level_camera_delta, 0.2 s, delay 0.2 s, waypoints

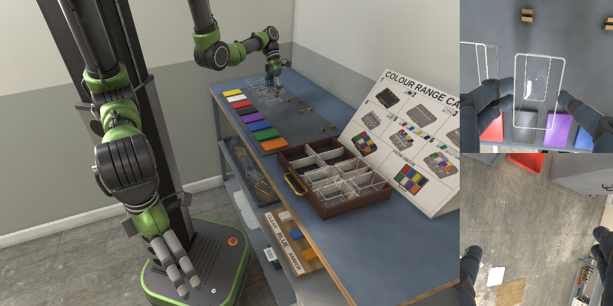R -140 468 263, 33 83 -45, 50 -56 -67, 126, tips 0 -75 146, 12 74 147, -12 74 147. L 161 547 1178, 0 100 2, 30 2 -95, 45, tips 0 31 145, 12 -31 146, -12 -31 146. Base. Camera 643, -5 60 79, 100 9 0

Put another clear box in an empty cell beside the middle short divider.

R500500499500500500500i500500500m500500500 L508480396497500500485t500491498i500509499m500508499 B500500500
